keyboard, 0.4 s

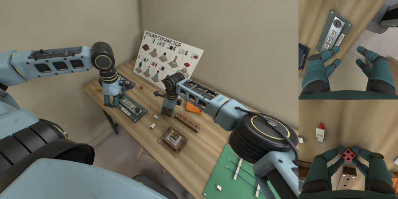R 107 540 362, 0 100 0, 43 0 90, 18, tips 18 -17 131, 19 17 131, -19 17 131, -19 -18 131. L -143 404 326, 0 100 0, -17 0 -98, 40, tips 18 28 131, 19 -28 131, -19 -28 131, -19 28 131. Base. Camera 1355, 0 77 64, 100 0 0

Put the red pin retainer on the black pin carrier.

R> x15 thumb 0 5 0 index 0 -5 0 middle 0 -5 0 ring 0 5 0 L> x1
